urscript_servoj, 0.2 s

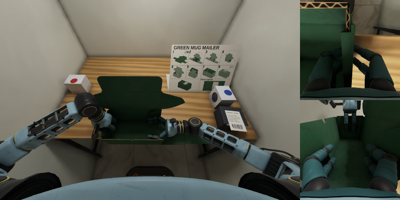R joints 14 46 -58 100 138 -42 -21, 336 -4 834, 0 99 -14, 100 0 0, 75, tips 19 -46 131, 19 45 131, -19 44 131, -19 -44 131. L joints 18 57 -39 130 57 -95 -35, 339 209 839, 0 -6 -100, 0 100 -6, 2, tips 18 11 130, 19 -7 130, -19 -7 130, -19 11 130. Torso joints 695. Base. Head 0 54. Camera 123 -1 1386, 58 0 -81, 0 -100 0
servoj([0.2484, 0.8080, -1.0051, 1.7468, 2.4169, -0.7331, -0.3604]) # right
rq_move(85) # right
set_thumb([0.019, -0.046, 0.131]) # right
set_index([0.019, 0.045, 0.131]) # right
set_middle([-0.019, 0.044, 0.131]) # right
set_ring([-0.019, -0.044, 0.131]) # right
servoj([0.3128, 0.9978, -0.6814, 2.2776, 0.9989, -1.6498, -0.6190]) # left
rq_move(251) # left
set_thumb([0.018, 0.011, 0.130]) # left
set_index([0.019, -0.007, 0.130]) # left
set_middle([-0.019, -0.007, 0.130]) # left
set_ring([-0.019, 0.011, 0.130]) # left
set_torso([0.695])
set_base([0.000, 0.000, 0.0000])
set_head([-0.0006, 0.9477])

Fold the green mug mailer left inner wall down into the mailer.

servoj([0.2506, 0.7986, -1.0058, 1.7480, 2.4021, -0.7241, -0.3462]) # right
rq_move(83) # right
set_middle([-0.019, 0.046, 0.130]) # right
set_ring([-0.019, -0.046, 0.131]) # right
servoj([0.3036, 0.9930, -0.6925, 2.2650, 0.9870, -1.6349, -0.6254]) # left
rq_move(255) # left
set_thumb([0.019, -0.018, 0.111]) # left
set_index([0.019, 0.035, 0.092]) # left
set_middle([-0.019, 0.033, 0.093]) # left
set_ring([-0.019, -0.032, 0.094]) # left
set_base([0.000, 0.000, -0.0003])
set_head([0.0018, 0.9466])
